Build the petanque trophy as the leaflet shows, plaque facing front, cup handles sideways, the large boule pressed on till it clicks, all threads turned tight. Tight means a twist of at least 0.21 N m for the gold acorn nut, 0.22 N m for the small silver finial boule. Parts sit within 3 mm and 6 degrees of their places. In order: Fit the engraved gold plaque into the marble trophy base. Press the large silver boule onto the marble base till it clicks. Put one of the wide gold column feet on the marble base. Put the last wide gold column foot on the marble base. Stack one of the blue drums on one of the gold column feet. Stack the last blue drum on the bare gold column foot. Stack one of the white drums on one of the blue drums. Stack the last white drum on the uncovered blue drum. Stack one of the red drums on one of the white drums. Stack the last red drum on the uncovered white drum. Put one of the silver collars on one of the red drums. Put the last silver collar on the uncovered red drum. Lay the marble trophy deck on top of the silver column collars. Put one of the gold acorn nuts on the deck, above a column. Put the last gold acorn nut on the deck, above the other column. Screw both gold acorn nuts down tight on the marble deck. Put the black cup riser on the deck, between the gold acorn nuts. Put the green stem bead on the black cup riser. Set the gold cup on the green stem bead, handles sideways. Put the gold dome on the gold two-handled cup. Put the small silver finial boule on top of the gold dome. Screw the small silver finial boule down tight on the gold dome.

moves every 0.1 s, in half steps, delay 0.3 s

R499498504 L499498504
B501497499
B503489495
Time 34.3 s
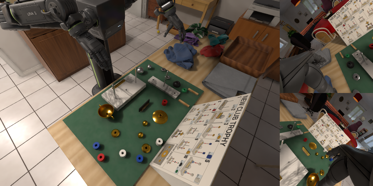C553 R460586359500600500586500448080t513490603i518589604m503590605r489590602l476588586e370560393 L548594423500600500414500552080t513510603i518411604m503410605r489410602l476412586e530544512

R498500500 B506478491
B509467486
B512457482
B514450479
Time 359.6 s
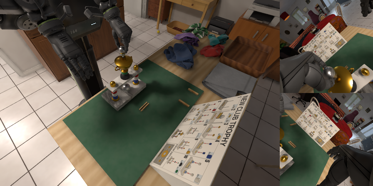C553 R449575337493600504577507437080t513487602i518592603m503592604r489592601l477589585e363521324 L482581375500600500425500566015t513478604i513438605m505462553r492465547l482465543e506502444

hold
hold
L503498506
hold
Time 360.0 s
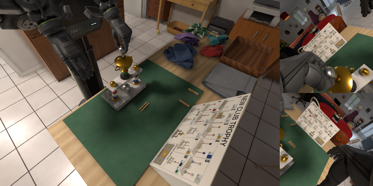C553 R449575337493600504577507437080t513487602i518592603m503592604r489592601l477589585e363521324 L481581375500600500425500566015t513478604i513438605m505462553r492465547l482465543e506502444

L501498504
hold
hold
L501500504500498500500
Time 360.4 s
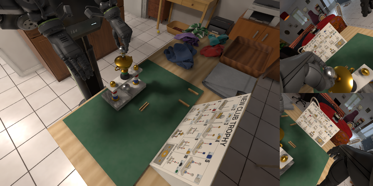C553 R449575337493600504577507437080t513487602i518592603m503592604r489592601l477589585e363521324 L482581375500600500425500567015t513478604i513438605m505462553r492465547l482465543e506502444

L503504504
L503508504
L503512504
L501514504
L501514504
L499512504
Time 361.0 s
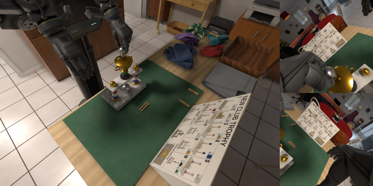C553 R449575337493600504577507437080t513487602i518592603m503592604r489592601l477589585e363521324 L482581375500600500425500566015t513478604i513438605m505462553r492465547l482465543e506502444

hold
L500498502
L500498502
hold
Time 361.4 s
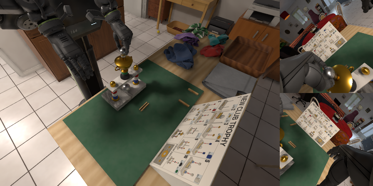C553 R449575337493600504577507437080t513487602i518592603m503592604r489592601l477589585e363521324 L482583375500600500425500566015t513478604i513438605m505462553r492465547l482465543e506503443

Lt500489498r500499499
hold
hold
hold
L498502502
L498504502500502500500
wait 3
L500504502500546500500t502486496i502514497
L503504504500592500500t502482494i502518495e558534568
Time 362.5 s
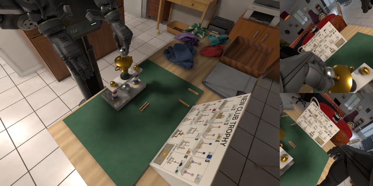C553 R449575337493600504577507437080t513487602i518592603m503592604r489592601l477589585e363521324 L482583375500600500425500566015t512479604i513438605m505462553r492464547l482465543e506503443

L503504504500630500500t503481494
L505504505500646500500t503480494i503519495
L503502504498646500500
L502502500496642501500e564588553
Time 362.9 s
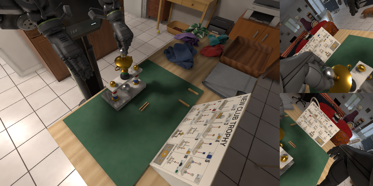C553 R449575337494600504577507437080t513487602i518592603m503592604r489592601l477589585e363521324 L482584375500600501445499583015t512478604i512439605m505462553r492464547l482465543e510505447

L502502498496642503500i503521495e568624525
L502502498496644503500
L502502498497650505500
L502502498499654504500
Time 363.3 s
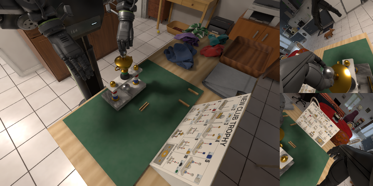C553 R449575337493600504577507437080t513487602i518592603m503592604r489592601l477589585e363521324 L483584375501600502518497598014t512477604i512438605m505462553r492464547l482465543e520514459

L500502498499656506500e503590409
L498504498501656506500e481542394
L496502501501644506500e465498394
L494504501501626504500e443436401
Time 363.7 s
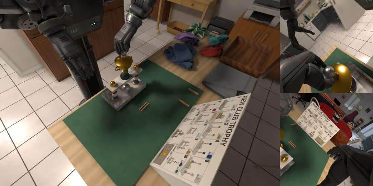C553 R449575337493600503577507437080t513487602i518592603m503592604r489592601l477589585e363521324 L483584375503600501582497557015t514478604i512439605m505462553r492464547l482465543e528534456

L496502501500590502500e443418425
Lt500481494
L498502502500524500500
hold
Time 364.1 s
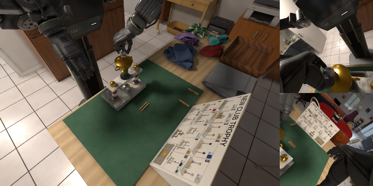C553 R449575337493600504577507437080t513487602i518592603m503592604r489592601l477589585e363521324 L483584374501600500599499487015t514478604i512439605m505462553r492464547l482465543e524536441

hold
hold
L499502504500494500500t499482495i502517495
L497502507500482500500t499492498i501508498e504494514
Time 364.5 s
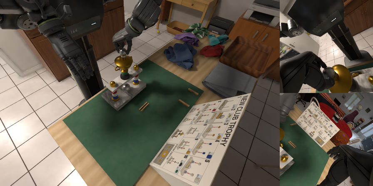C553 R449575337493600504577507437080t513487602i518592603m503592604r489592601l477589585e363521324 L483584374500600500596500471015t513478604i513439605m505462553r492464547l482465543e519528436

L497502507500444500500t500501500i500499500
L497504507500404500500e527488575
L499502504500372500500t501501500i500498500e534492598
L499498506498356502500t501501500i500497500
L499496506496348503500t501503500i500496500
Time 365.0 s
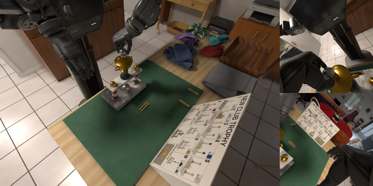C553 R449575337493600504577507437080t513487602i518592603m503592604r489592601l477589585e363521324 L483584374501600500598499480017t512480604i513439605m505462553r492464547l482465543e520527438

L497496505496346503500t501507500i500496500m500501504r500501503l500501503
L492496501494348503500t500506500i500498500m500501506
L490494501494352503500m500501506r500502506l500501505
L496492503494376503500m500500505r500501503l500501502e282310458
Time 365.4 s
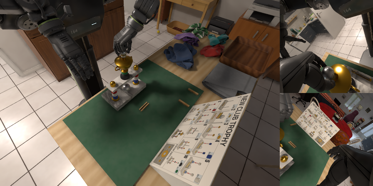C553 R449575337493600504577507437080t513487602i518592603m503592604r489592601l477589585e363521324 L483585374502600501587497549020t513482604i512436605m505462553r492464547l482465543e523523452

L505492505494416503500l500500501e327374464
L507492507m500500502r500500502l500500501
hold
Lm500500501
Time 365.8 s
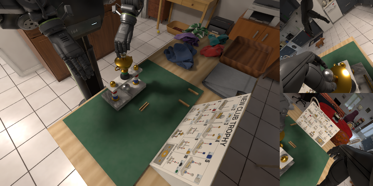C553 R449575337493600504577508437080t513487602i518592603m503592604r489592601l477589585e363521324 L481585374501600502528498596026t513488604i512434605m505464560r492466552l481467547e502496453

Lr500500502l501501502
hold
Ll501500501
Ll500500501
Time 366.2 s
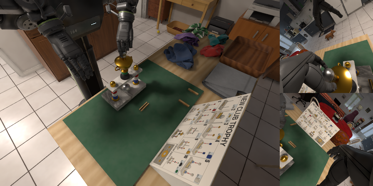C553 R449575337493600504577508437080t513487602i518592603m503592604r489592601l477589585e363521324 L482584374500600500509500600026t513488604i512434605m505464562r492466554l481467548e490488451

hold
hold
Le519508503
Le544520512
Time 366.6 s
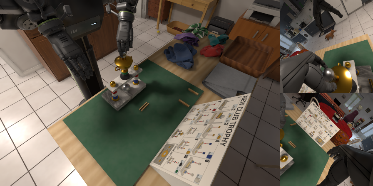C553 R449575337493600504577507437080t513487602i518592603m503592604r489592601l477589585e363521324 L482584374500600500508500600026t513488604i512434605m505464562r492466555l482467550e489488451

Le578542523
Le607568531
L502500502e624592535
Le626612533
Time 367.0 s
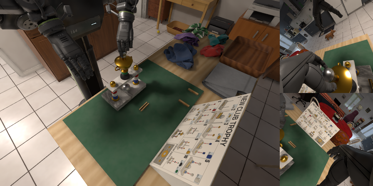C553 R449575337493600504577507437080t513487602i518592603m503592604r489592601l477589585e363521324 L482584374500600500509500600026t513488604i512434605m505464562r492466555l482467550e491489451

Le617626528
Le602628522
L503498504500498500500e571600514
Le539562507
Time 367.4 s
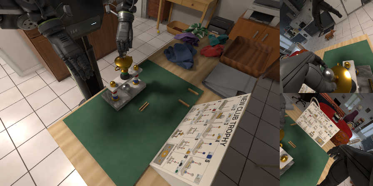C553 R449575337493600504577507437080t513487602i518592603m503592604r489592601l477589585e363521324 L482584374500600500509500600026t513488604i512434605m505464562r492466555l482467550e509500456

hold
hold
hold
hold
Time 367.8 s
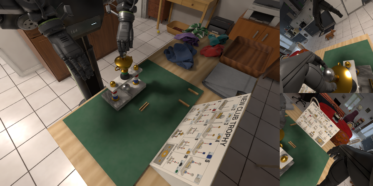C553 R449575337493600504577507437080t513487602i518592603m503592604r489592601l477589585e363521324 L482584374500600500508500600026t513488604i512434605m505464562r492466555l482467550e521516459

L499496504500494500500
L499494504500482500500
L499496504500446500500
L498496502500404500500
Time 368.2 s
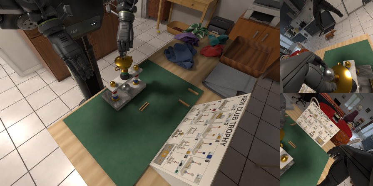C553 R449575337493600504577507437080t513487602i518592603m503592604r489592601l477589585e363521324 L482584374500600500508500600026t513488604i512434605m505464562r492466555l482467550e522518459

L498498502500372500500e446448421
L498496500498356498500e423438400
L498496498497350496500e383412389
L500496500497354496500e368416394
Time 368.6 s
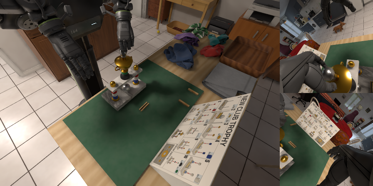C553 R449575338493600504577507437080t513487602i518592603m503592604r489592601l477589585e363521324 L482584375499600501477498597026t513488604i512434605m505464562r492466555l482467550e520515457

L500496502497386496500e383434420
L501498504499424496500
L501498504499460496500e452478473
hold
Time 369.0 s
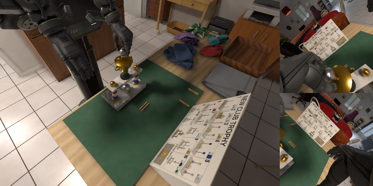C553 R449575337493600504577507437080t513487602i518592603m503592604r489592601l477589585e363521324 L482584374498600501416498554026t513488604i512434605m505464562r492466555l482467550e506504442

hold
hold
hold
L499498504500502500500t500497500i500503500
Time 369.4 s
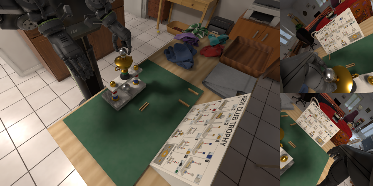C553 R449575337493600504577507437080t513487602i518592603m503592604r489592601l477589585e363521324 L482583374500600500405500532026t513488604i512434605m505464562r492466555l482467550e496499435

L499498504500504500500t500491500i500508500
L501500504500506500500t500497500i501502500
L501500504500508500500t500492499i501508499m500500499r500500499l500500499
L501500504500514500500t501486497i502514497m500500497r500500497l501500498
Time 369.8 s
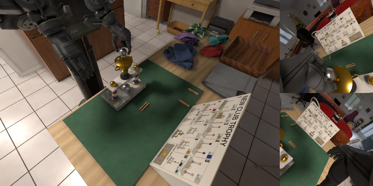C553 R449575337493600504577507437080t513487602i518592603m503592604r489592601l477589585e363521324 L482583374500600500405500532024t513486605i512435605m505464562r492466555l482467550e495498435

L500498502500526500500t501481495i502519495
L500498502500562500500m500500497l501500498
L500498502500600500500t500487497i501513497m500500497r500500498l501500498e566518569
L501498504500630502500t500492499i501507499r500500498
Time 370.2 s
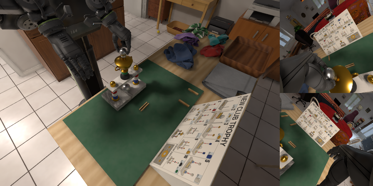C553 R449575337493600504577507437080t513487602i518592603m503592604r489592601l477589585e363521324 L482584375500600500407500537016t514481604i513440605m505464560r492466554l482467549e496498436

L501498506498644500500t500491498i501508498m500500497r500500498l500500498e589544602
L499498506498648500500t500489498i501511498r500500498l500500498
L499500506498646500500t500485497i502514497m500500498r500500498
L498498502496640501500t499484496i502516496m500500498r500500498l500499498e572578565
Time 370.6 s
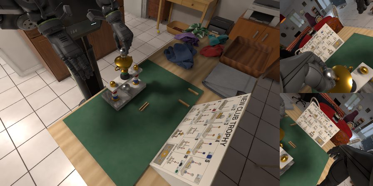C553 R449575337494600504577507437080t513487602i518592603m503592604r489592601l477589585e363521324 L482584374500600501437499577017t514481604i513440605m505463557r492466551l483467547e504500444

L500498500494634503500t500484496i503519495r500499498e585622542
L502498500494632503500t500484495i503520494m500499498
L504498501496638503500t501483495l500499499
L502498502498646502500r499499499
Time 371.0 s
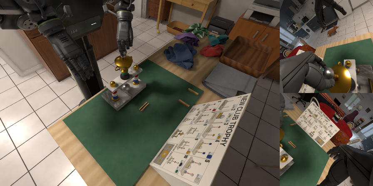C553 R449575337493600504577507437080t513487602i518592603m503592604r489592601l477589585e363521324 L482584375501600503508497600015t513479604i512439605m505463554r492466549l482467544e516509457

L500498502499652504500
L498498502499652506500e501582411
L498498502499648506500e482538402
L498498502499624504500e471500409
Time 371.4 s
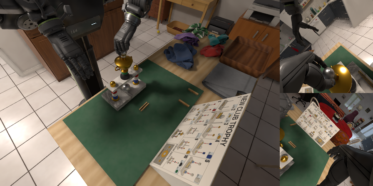C553 R449575337494600504577507437080t513487602i518592603m503592604r489592601l477589585e363521324 L483584375503600501573497569016t515480604i514440605m505462553r492465548l482466543e527529458

L496496503501584504500
L496496503500544502500
hold
L498498502
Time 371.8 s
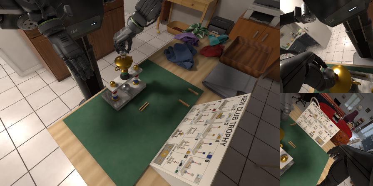C553 R449575337493600504577507437080t513487602i518592603m503592604r489592601l477589585e363521324 L483584375500600500600500502015t514479604i514440605m505462553r491465547l482466543e526539445

Lt498485496i501516496r500499499l500499500
Lt497491498i500510498
Lt497493498i501508498
L498498502500498500500t499496499i501505499
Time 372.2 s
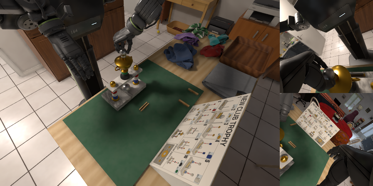C553 R449575337493600504577507437080t513487602i518592603m503592604r489592601l477589585e363521324 L483584375500600500599500489016t514480604i514441605m505462553r491465547l482466543e524538441

L498498502500492500500t501499500i501501500
L498498502500470500500t501500500i500499500e505486523
L498498502500428500500t500501500i500499500
L500498502500390500500t500501500i500498500e516460585
L501498504500364500500t500502500i500497500
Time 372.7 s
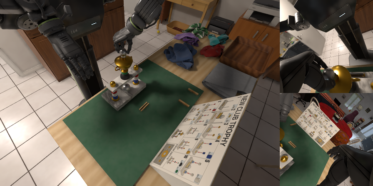C553 R449575337493600504577507437080t513487602i518592603m503592604r489592601l477589585e363521324 L482584375500600500600500490018t514482604i513440605m505462553r491464547l482465543e525537441

L501498506498352500500t500505500i500496500m500501503r500502502l500500501e489410591
L499496504496348503500t499505500i499497500m500500505r500501503l501502503
L496496503494362503500t499503500i499498500m500500505r500502506l501503504e423342541
L494494503495392505500m500500505r500501504l500502504
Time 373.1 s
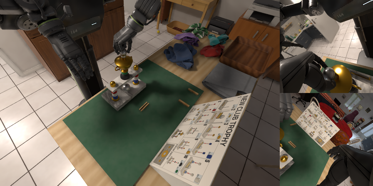C553 R449575337493600504577507437080t513487602i518592603m503592604r489592601l477589585e363521324 L483584374501600501593498536021t514483604i513437605m505462553r491464547l482465543e526532450

L497494505497420505500m500500504l500500503
L499496504498440502500m500500504r500500502l500500502
L501498504498448500500e374388465
L501498504500450500500r500500502l500500501
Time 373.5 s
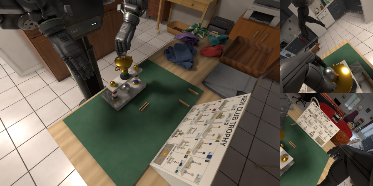C553 R449575338493600504577507437080t513487602i518592603m503592604r489592601l477589585e363521324 L482584374501600501544499590026t513488605i512434605m505463558r491466552l482467547e518511458

L499498508502448500500r500500502l501500501e371418460
L499500506502426500500e451470479
L499500504500402500500e518516485
L504498499496376499500e544538469
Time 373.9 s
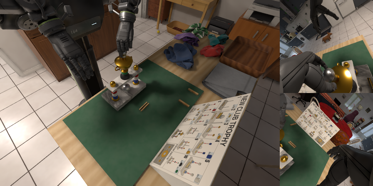C553 R450575337493600504577508437080t513487602i518592603m503592604r489592601l477589585e363521324 L482584374500600500514500599026t513488605i512434605m505463562r491466554l482467549e500494454

L508494497493360497500e537544444
L504492497495352497500e521546418
L498494500498350498500e490536402
L493496505500380498500
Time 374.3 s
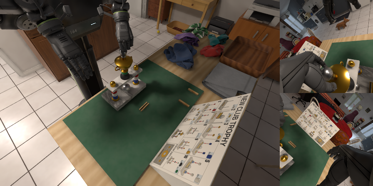C553 R449575337493600504577507437080t513487602i518592603m503592604r489592601l477589585e363521324 L482584375499600502469498595026t513488605i512434605m505463562r492466555l482467550e496492451

L493498507500424498500
hold
L499500506500486500500
hold
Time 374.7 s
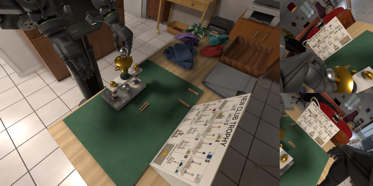C553 R449575337493600504577507437080t513487602i518592603m503592604r489592601l477589585e363521324 L483583374499600500412500547026t513488605i512434605m505463562r492466555l482467550e497497439

hold
L498500502500502500500t499499500i500501500
L498500502500504500500t499493500i500507500
L501500504500506500500t500495500i500506500
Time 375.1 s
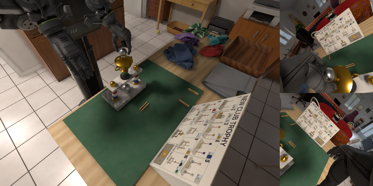C553 R449575337493600504577507437080t513487602i518592603m503592604r489592601l477589585e363521324 L482583375500600500405500533026t513488605i512434605m505463562r492466555l482467550e495498435

L501498504500508500500t501494499i501506499m500500499r500500499
L501498504500514500500t501488497i501512497m500500497r500500498l500500498
L501498504500526500500t501482495i502518495r500500497
L501498504500562500500m500500497
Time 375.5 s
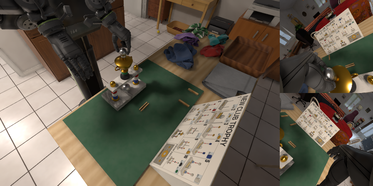C553 R449575337493600504577507437080t513487602i518592603m503592604r489592601l477589585e363521324 L482584374500600500406500534020t512483605i512438605m505463562r492466555l482467550e495498435

L501498504500600500500t501482495i503518495m500500497r500500498l501500498e567518571
L499498504500630500500r500500498
L499498504498644500500m500500497r500500498l501500498e587544601
L499498504498646500500r500500498l500500498
